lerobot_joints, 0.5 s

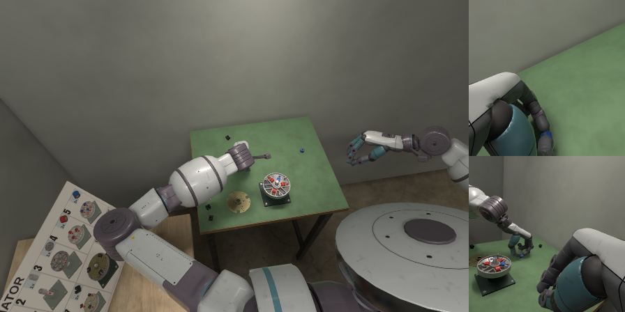R joints 51 76 -21 126 108 -46 -3, 564 -222 185, -8 50 -86, 75 60 28, 0, tips 20 51 153, 30 65 154, 5 64 154. L joints 93 52 -79 116 40 -69 76, 718 144 13, 0 -15 -99, -100 -7 1, 1, tips 24 -41 134, 28 -70 136, 9 -55 93. Torso joints 428. Base. Camera 45 285 1029, 58 -8 -81, -13 -99 0
{"right_j1.pos": 50.6, "right_j2.pos": 76.1, "right_j3.pos": -21.4, "right_j4.pos": 125.9, "right_j5.pos": 108.0, "right_j6.pos": -45.7, "right_j7.pos": -2.7, "right_grip.pos": 0, "right_thumb_x.pos": 20.3, "right_thumb_y.pos": 50.9, "right_thumb_z.pos": 152.6, "right_index_x.pos": 30.2, "right_index_y.pos": 65.2, "right_index_z.pos": 154.4, "right_middle_x.pos": 5.5, "right_middle_y.pos": 63.7, "right_middle_z.pos": 154.3, "left_j1.pos": 93.2, "left_j2.pos": 52.2, "left_j3.pos": -78.8, "left_j4.pos": 116.3, "left_j5.pos": 40.2, "left_j6.pos": -68.7, "left_j7.pos": 76.4, "left_grip.pos": 1, "left_thumb_x.pos": 24.3, "left_thumb_y.pos": -41.4, "left_thumb_z.pos": 134.0, "left_index_x.pos": 27.6, "left_index_y.pos": -70.2, "left_index_z.pos": 136.0, "left_middle_x.pos": 8.7, "left_middle_y.pos": -54.6, "left_middle_z.pos": 92.5, "t1.pos": 427.6, "forward.pos": 0.0, "left.pos": 0.0, "turn_left.pos": 0.0}

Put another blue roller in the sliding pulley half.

{"right_j1.pos": 50.5, "right_j2.pos": 76.1, "right_j3.pos": -21.4, "right_j4.pos": 125.9, "right_j5.pos": 108.1, "right_j6.pos": -45.7, "right_j7.pos": -2.7, "right_grip.pos": 0, "right_thumb_x.pos": 21.3, "right_thumb_y.pos": 54.0, "right_thumb_z.pos": 152.5, "right_index_x.pos": 30.0, "right_index_y.pos": 62.4, "right_index_z.pos": 153.6, "right_middle_x.pos": 6.0, "right_middle_y.pos": 62.8, "right_middle_z.pos": 153.7, "left_j1.pos": 93.4, "left_j2.pos": 52.3, "left_j3.pos": -78.6, "left_j4.pos": 116.7, "left_j5.pos": 40.6, "left_j6.pos": -69.1, "left_j7.pos": 76.4, "left_grip.pos": 0, "left_thumb_x.pos": 25.0, "left_thumb_y.pos": -44.9, "left_thumb_z.pos": 131.7, "left_index_x.pos": 28.3, "left_index_y.pos": -65.6, "left_index_z.pos": 133.7, "left_middle_x.pos": 8.7, "left_middle_y.pos": -53.6, "left_middle_z.pos": 88.5, "t1.pos": 427.6, "forward.pos": 0.0, "left.pos": 0.1, "turn_left.pos": 0.0}
